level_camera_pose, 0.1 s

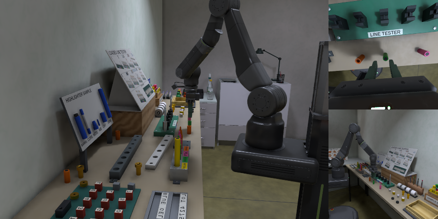R 138 358 1400, 0 100 -1, 12 1 99, 34. Base. Camera 437, 0 23 97, 100 0 0
R535589600500600499512501599034 B500500500

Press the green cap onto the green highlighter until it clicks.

R535591602500600500512500599034
